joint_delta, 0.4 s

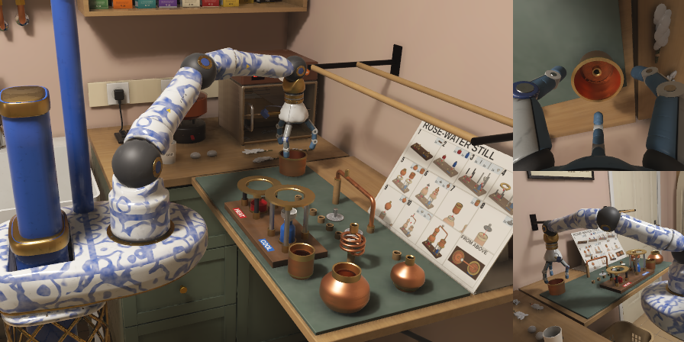R joints -53 59 -53 57 45 77 -37, 594 310 101, 6 4 -100, 69 72 7, 104, tips 0 -60 147, 52 30 146, -52 30 147. Torso joints 540. Base. Camera -116 -1215 708, 33 86 -38, 94 -35 3

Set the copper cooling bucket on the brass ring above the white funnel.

R493510511534505456487486t500506500i492495500m506497500 B500500500
